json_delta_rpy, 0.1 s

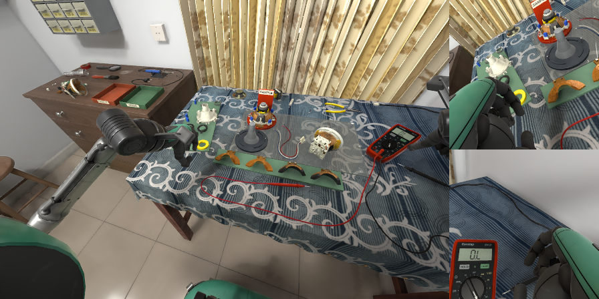R 633 -378 100, 37 4 -93, 31 -95 8, 16, tips 17 23 107, 17 65 108, 6 43 74, -10 40 66, -21 39 60. L 437 231 110, 7 -14 -99, -100 -8 -5, 12, tips 17 -28 107, 18 -65 108, 6 -44 74, -10 -40 66, -21 -39 60. Base. Head 18 36. Camera 173 27 470, 63 25 -74, 30 -95 -6

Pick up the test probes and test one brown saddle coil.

{"right": {"position": {"x": -1.8, "y": -5.2, "z": -4.8}, "rotation": {"roll": 0.4, "pitch": 0.1, "yaw": 4.0}, "grip": 0.14, "thumb": {"thumb_x": -0.8, "thumb_y": -7.2, "thumb_z": -1.0}, "index": {"index_x": 1.4, "index_y": -2.2, "index_z": -0.9}}, "left": {"position": {"x": 3.7, "y": -21.9, "z": -6.2}, "rotation": {"roll": -0.9, "pitch": -0.4, "yaw": 0.4}, "thumb": {"thumb_x": 0.5, "thumb_y": 1.2, "thumb_z": -0.9}, "index": {"index_x": 1.6, "index_y": 6.8, "index_z": -1.0}, "middle": {"middle_x": -0.1, "middle_y": -0.5, "middle_z": -1.5}, "ring": {"ring_x": 0.0, "ring_y": -1.0, "ring_z": -0.9}, "little": {"little_x": -0.2, "little_y": 0.1, "little_z": -1.0}}}
